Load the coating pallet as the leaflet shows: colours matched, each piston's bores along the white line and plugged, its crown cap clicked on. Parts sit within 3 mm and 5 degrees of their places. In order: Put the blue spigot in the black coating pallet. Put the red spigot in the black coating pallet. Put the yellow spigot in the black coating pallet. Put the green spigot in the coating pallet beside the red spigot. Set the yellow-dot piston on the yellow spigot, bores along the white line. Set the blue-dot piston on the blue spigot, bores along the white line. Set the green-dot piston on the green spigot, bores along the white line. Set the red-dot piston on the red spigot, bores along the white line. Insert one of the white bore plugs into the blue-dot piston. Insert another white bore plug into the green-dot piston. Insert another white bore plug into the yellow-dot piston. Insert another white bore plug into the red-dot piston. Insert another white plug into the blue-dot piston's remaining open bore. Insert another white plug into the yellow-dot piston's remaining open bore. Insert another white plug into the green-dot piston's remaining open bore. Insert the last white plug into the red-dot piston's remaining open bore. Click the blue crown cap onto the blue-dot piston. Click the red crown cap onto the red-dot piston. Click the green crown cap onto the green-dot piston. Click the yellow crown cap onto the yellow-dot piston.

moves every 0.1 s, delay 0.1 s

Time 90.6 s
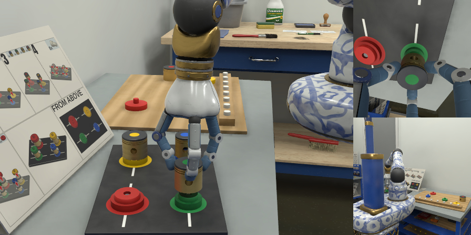C521 R502584406495599491591501458041t500472646i525515646m476514646e551491472

R501505500
R500505500
R500505500
R500505500
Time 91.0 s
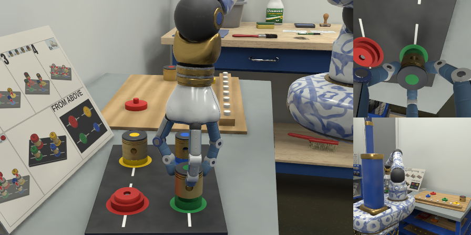C521 R503586406495599491591501458041t500472646i525515646m476514646e551492471

R500504501
R500504501
hold
hold
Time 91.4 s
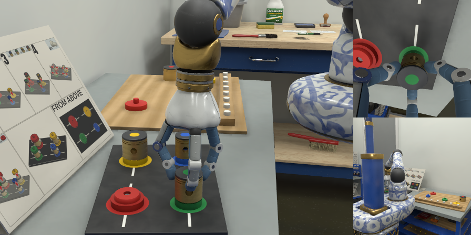C521 R503589406495599491591501458041t500472646i525515646m476514646e550493471

hold
Rt500507498i491495497m507496498
R500499500t500501500i499500500m501500500
Rt500499500i501500500m499500500
Rt500498500i501500500m499501500
R500498500t500498500i502501500m499501500
R500495500t500498500m498501500
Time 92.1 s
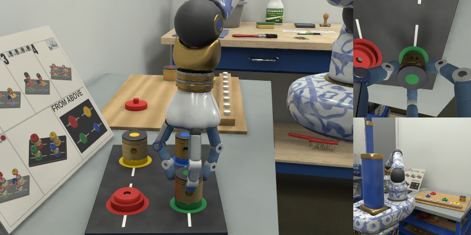C521 R503588406495599491591501458046t500469647i527516647m474515647e550493471

R500488500t500492500i507504500m493504500
R500479500500501500500t500487500i512506500m488507500
R500465503501504500500t500488500i510505500
R500455508501508499500m493504500
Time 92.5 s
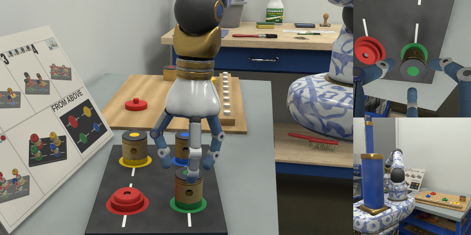C521 R502582406494599492590501457066t500459647i535521647m465520647e551490472

R500454521501514499500e514473511
R498460534502519499500
R498469545502521498500
R498479551502521498500
